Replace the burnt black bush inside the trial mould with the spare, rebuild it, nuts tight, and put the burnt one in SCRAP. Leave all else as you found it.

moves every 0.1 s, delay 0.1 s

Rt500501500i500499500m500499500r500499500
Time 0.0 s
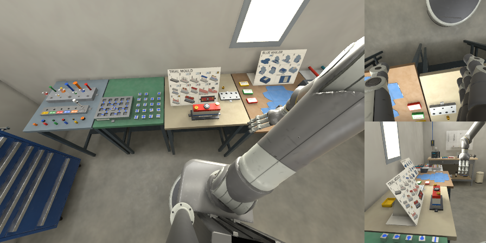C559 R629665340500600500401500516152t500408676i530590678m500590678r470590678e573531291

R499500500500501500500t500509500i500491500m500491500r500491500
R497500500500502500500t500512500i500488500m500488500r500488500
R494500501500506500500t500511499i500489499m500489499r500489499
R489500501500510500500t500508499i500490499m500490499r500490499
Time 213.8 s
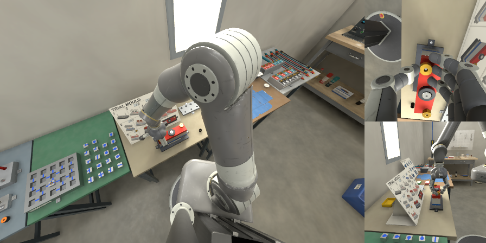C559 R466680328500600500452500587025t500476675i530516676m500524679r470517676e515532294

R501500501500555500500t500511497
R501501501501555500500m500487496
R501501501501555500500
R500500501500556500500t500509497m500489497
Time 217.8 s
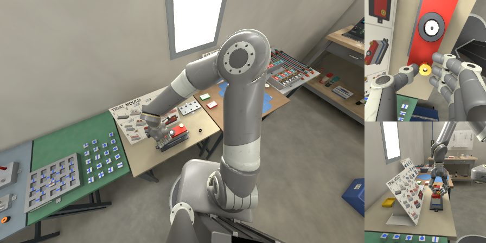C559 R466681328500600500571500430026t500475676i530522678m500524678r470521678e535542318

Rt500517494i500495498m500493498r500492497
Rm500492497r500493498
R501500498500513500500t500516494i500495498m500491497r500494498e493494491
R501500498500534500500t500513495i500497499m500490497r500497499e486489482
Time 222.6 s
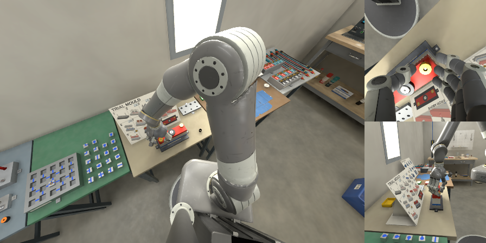C559 R466680328500600500401500513038t500468676i530529678m500530678r470529678e519533299

R501500500500446500500
R500500500500446500500
R500500500499446500500
R500500500499446500500
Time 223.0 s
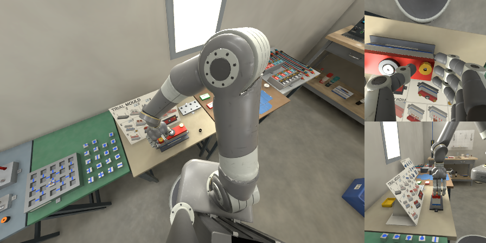C559 R466680328500600500425500434038t500468676i530529678m500530678r470529678e524535305

R500500500500445500500t500505500i500495500m500495500r500495500e509504511
R500500500500445500500
R500500500500446500500t500505500m500495500
R500500500500447500500t500505500i500495500m500495500r500495500
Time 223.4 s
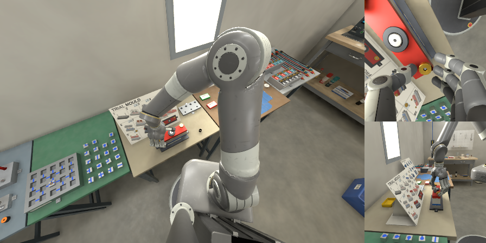C559 R466680328500600500501500400032t500471676i530526678m500527678r470526678e529537311

R500501500500452500500t500505500i500495500m500495500r500496500
R500501500500465500500t500504498i500499499m500498499r500499499
R500501500500484500500t500510496i500497498m500496498r500497498
R501501500500511500500t500515494i500495498m500492497r500494498
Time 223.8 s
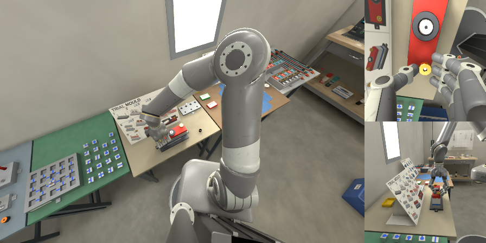C559 R466680328500600500565500424025t500475676i530521678m500523678r470522678e533540316

R501501499500533500500
R501500499500545500500t500514495i500495499m500490497r500495499
R501500499500552500500i500496499m500489497r500496499
R501500498500555500500
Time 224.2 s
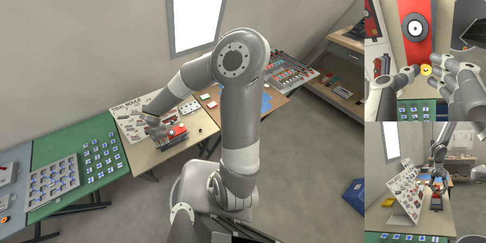C559 R466681328500600500532500405022t500478674i530517676m500523678r470516676e531539313

R501500498500555500500m500488497
R500500498500556500500
R500500498500556500500t500512496
R500500499500556500500
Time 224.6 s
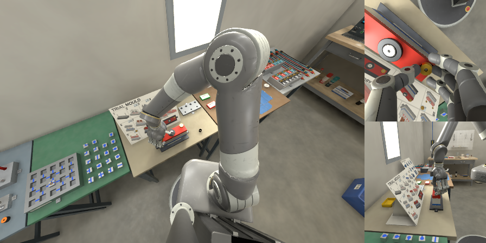C559 R466681328500600500451500413022t500478674i530514675m500524678r470514675e526536307

R499500499500556500500t500511497r500500501
R499500499500556500500i500500501m500489497
R499500499500556500500t500510497r500501501
R499500500500556500500t500509497i500501501
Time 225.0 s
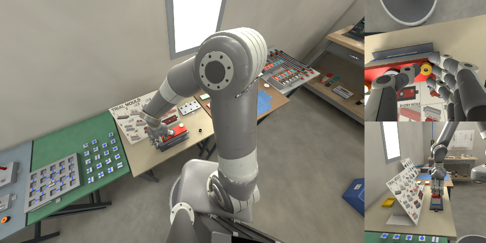C559 R466681328500600500402500480022t500478675i530514675m500524678r470514676e521534302

R499500500500556500500t500507498i500502501m500492498r500502501
R499500500500555500500t500504499i500503501m500493499r500503501
R499501501500555500500i500503501r500503501
R499501501501555500500t500502499i500503500m500494498r500503500
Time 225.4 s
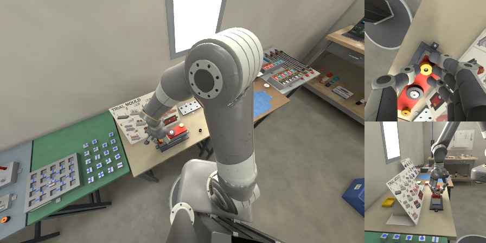C559 R466681328500600499421500562023t500478675i530516677m500524678r470516677e516533297

R500501501501555500500i500503500r500503500
R500501501500554500500
R501500500500554500500t500506498i500500501m500494498r500500501
R501500500500555500500t500510497i500497499m500492498r500497499
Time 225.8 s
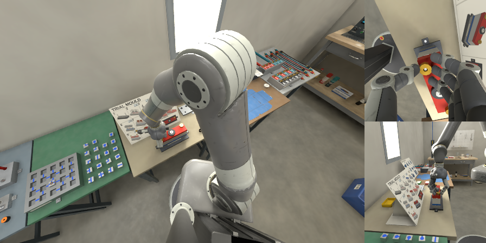C559 R465681328500600500494500600024t500476675i530519677m500523678r470519677e512532292

R501501500500556500500t500515495i500494498m500489497r500494498
R501501500500557500500t500513495i500495498m500490497r500496498
R501500501500558500500t500512496i500498499
R502501501500558499500t500509497i500500501m500490498r500500501
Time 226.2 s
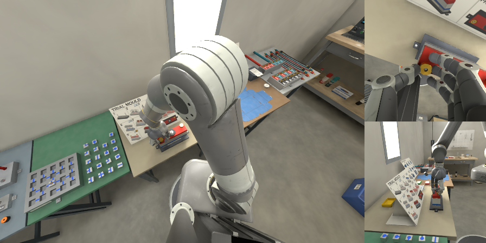C559 R465681328500600500573500569022t500478675i530515676m500523678r470515676e507532287

R502501500500558499500i500501501r500501501
R502500501500550500500t500508498i500502501m500492498
R502501502501528500500t500507498r500502500
Rt500505499i500502501m500493498r500502501
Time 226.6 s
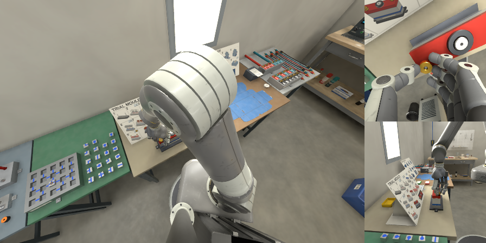C559 R465681328500600499600500491023t500477675i530516676m500523679r470515676e503533282

R503501504500501500500t500504499i500502501m500494498r500503501
Rt500504499i500502501
Rt500504499i500502500m500495498
R502501502500497499500t500503499i500501500m500497499
